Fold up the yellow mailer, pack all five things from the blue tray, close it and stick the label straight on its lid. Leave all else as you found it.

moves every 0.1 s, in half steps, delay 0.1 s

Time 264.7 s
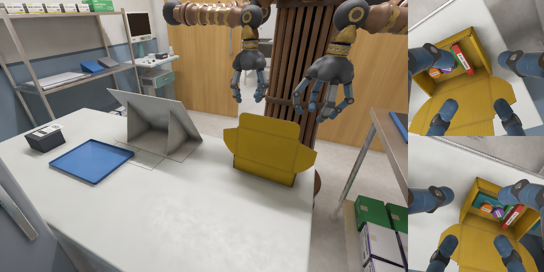C531 R544577452500599486561489422082t500449679i551500679m500551679r449500679e468499532 L594577409488599493597511479081t500550679i550500679m500450679r450500679e705519401

hold
hold
R498496498 L498496500
R487484474502492500500 L488480484502506498500
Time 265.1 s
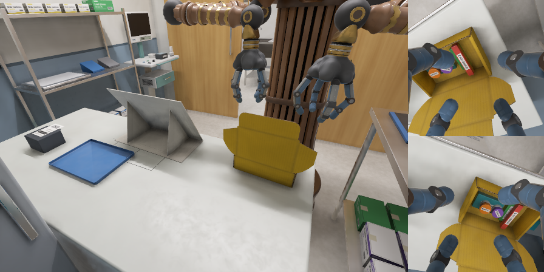C531 R544577452500599486561489422082t500449679i551500679m500551679r449500679e468499532 L594577409488599493597511479081t500550679i550500679m500450679r450500679e706519401

R476468445504486498500 L477464465504514498500
R465456419506480498500 L462452447504522496500
R459452403506476498500e522480447 L454448435506524496500
R455458397504476498500e526486441 L448458428506524496500
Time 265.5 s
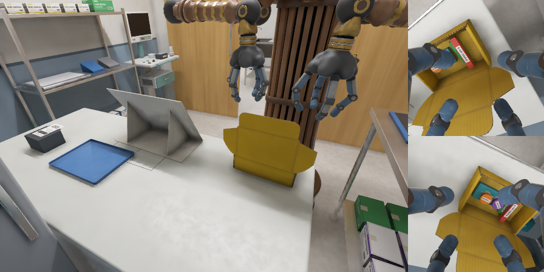C531 R540571441502599489569490428082t500449679i551500679m500551679r449500679e470498527 L589571402489599497595509470081t500550679i550500679m500450679r450500679e700515399

R455468395504476498500e528496439 L444474426504522496500
R455486399504478498500e532506435 L444492428504518498500
R457502403504482498500e536516433 L448504432504516500500
R464510421502486498500e534520439 L458508445502512500500
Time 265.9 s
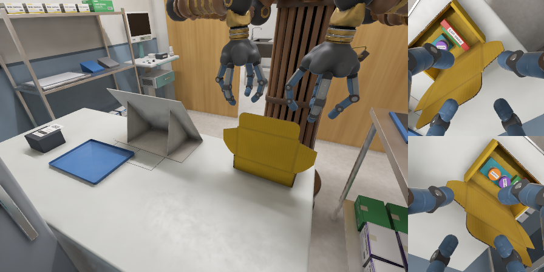C531 R529564418507600495580491441082t500449679i551500679m500551679r449500679e476495514 L577565386493600504589509455081t500550679i550500679m500450679r450500679e685510397

R474510443500488498500e527512457 L471506461498508500500
R487504472e517504473 L485502482
Re508504488 L498500498
R502496504 L502496504498500500500
